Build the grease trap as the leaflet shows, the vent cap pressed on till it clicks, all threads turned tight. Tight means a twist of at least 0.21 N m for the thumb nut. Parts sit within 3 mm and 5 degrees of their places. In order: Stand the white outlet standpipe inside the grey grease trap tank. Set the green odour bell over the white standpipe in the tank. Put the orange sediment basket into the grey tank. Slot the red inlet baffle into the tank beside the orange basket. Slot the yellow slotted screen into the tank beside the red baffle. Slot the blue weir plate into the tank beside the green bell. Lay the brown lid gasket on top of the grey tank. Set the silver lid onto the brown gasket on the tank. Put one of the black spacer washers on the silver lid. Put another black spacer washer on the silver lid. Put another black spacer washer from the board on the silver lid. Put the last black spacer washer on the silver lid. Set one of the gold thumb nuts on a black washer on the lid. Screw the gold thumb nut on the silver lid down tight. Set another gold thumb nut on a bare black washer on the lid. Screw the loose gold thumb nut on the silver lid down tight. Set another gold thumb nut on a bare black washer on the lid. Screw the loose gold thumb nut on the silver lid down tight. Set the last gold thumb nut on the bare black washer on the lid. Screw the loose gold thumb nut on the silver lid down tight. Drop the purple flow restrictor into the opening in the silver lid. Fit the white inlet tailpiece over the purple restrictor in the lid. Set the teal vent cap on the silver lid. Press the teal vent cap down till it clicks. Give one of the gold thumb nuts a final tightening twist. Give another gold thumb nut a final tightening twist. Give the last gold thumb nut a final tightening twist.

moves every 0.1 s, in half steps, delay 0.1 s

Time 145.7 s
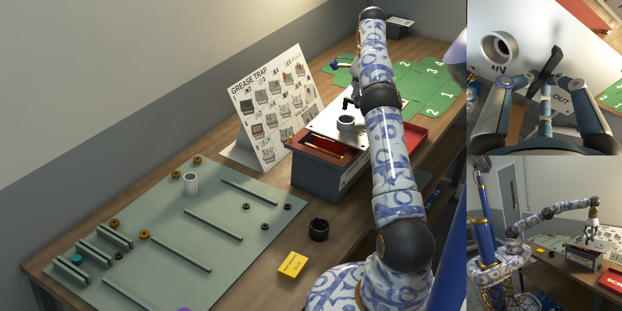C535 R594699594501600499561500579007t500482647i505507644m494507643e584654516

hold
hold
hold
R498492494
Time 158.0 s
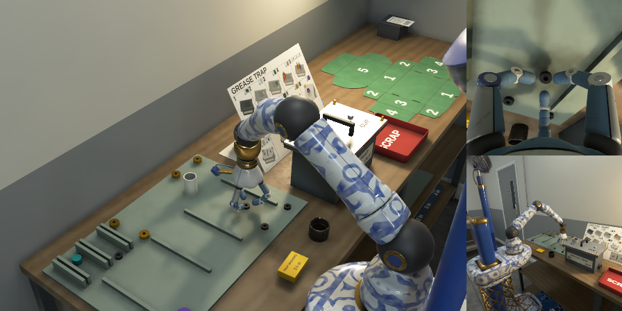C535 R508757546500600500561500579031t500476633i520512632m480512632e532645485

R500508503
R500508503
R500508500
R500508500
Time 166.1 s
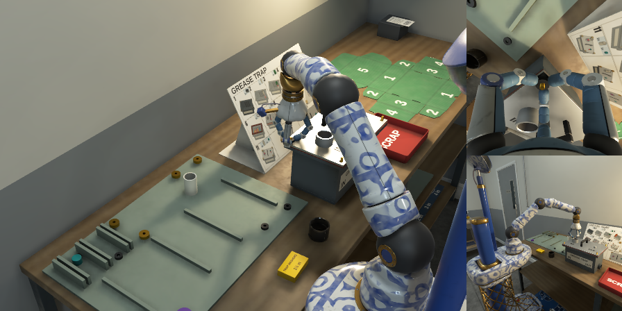C535 R541721574502600500530500595018t500480632i514508632m486508632e553638496

Rt500496500i503502500m497502500
hold
Rt500498500
hold
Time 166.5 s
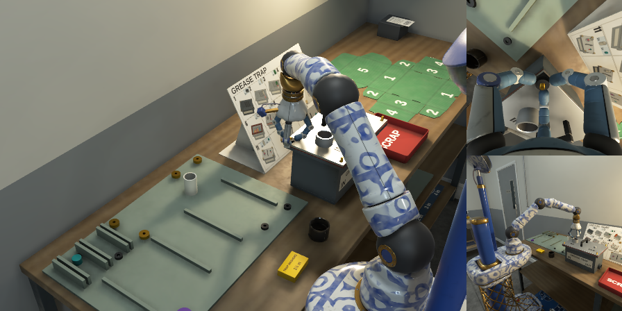C535 R541721574502600500530500595025t500476631i517509631m483510631e553638496

hold
Rt500501500
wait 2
R500472500t500496500i505503500m495503500
R498442497t500491502i510506501m488507501
R486424488t500488506i514508507m486509507
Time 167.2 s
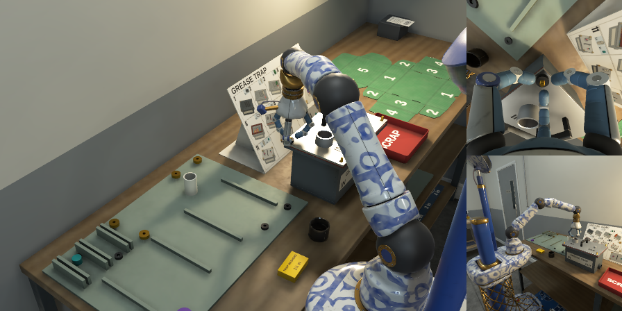C535 R541717574502600500530500595031t500475631i520511632m480511631e553638496

R468424476500496500500t500483515i516509514m487508513
R443452457500492500500t500483512i512507511m486508512
R422482440498490501500t500489507i510506507m490505508
R412498432497490500500t500493502
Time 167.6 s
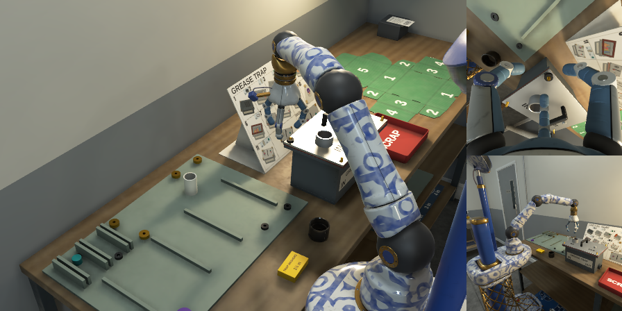C535 R532704567501600500527500596072t500454646i537521644m462522645e553632490

R411500435499490498500t500499500m498501501
R410500434500490500500
R412500432498490501500
R413500434498490501500
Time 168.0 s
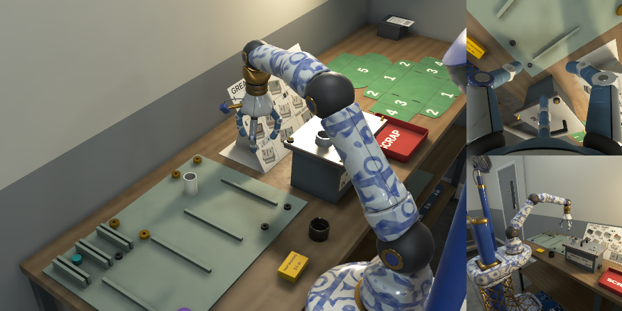C535 R513704553502600500519500598079t500452646i541524646m458524647e547629481

R411500435497490500500
R412500432497490500500
R412500432498490501500
R414498436501490502500
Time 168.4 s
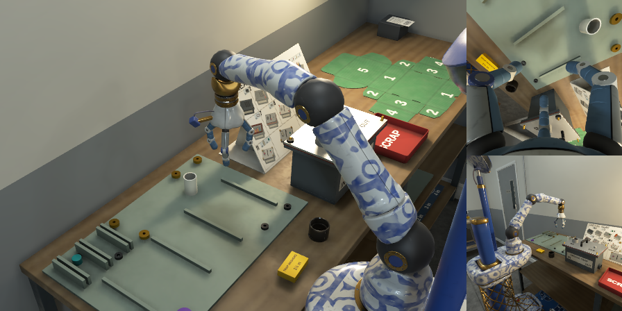C535 R493704538502600499512501599079t500452646i541524646m458524647e541629475

R413500434500490500500
R413502434498490501500
R412508437498490501500
R416522439498490501500
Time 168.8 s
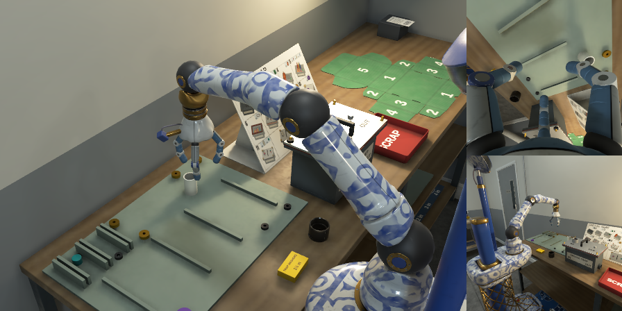C535 R474704524502600499504501600079t500452646i541524646m458524647e534633470

R419538440498490501500
R424554443498492501500
R430566449498492501500
R435572452500492500500
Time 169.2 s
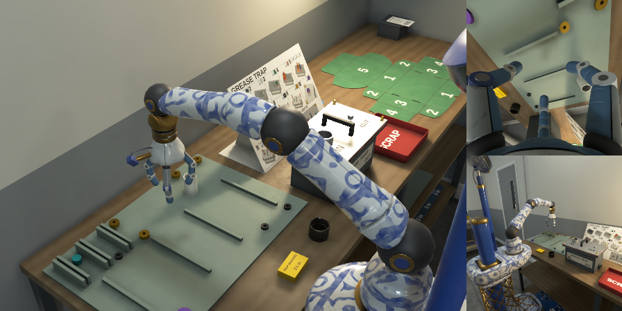C535 R457714512503600498498502600079t500452646i541524646m458524647e524641468

R438576453501492502500
R437576451500492503500
R435576452498492501500
R436576454498492501500
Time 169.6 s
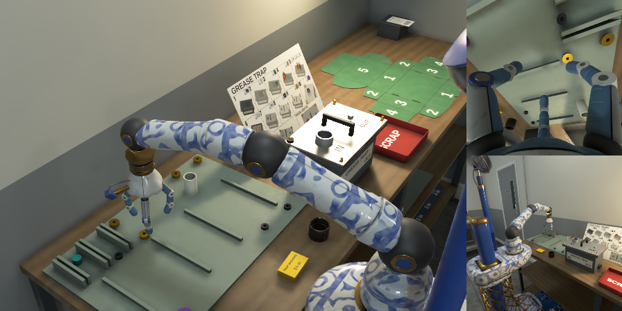C535 R443730501503600498492502600079t500452646i541524646m458524647e515653465

R441574458500494503500
R461566471501496502500
R481556487
R493530497
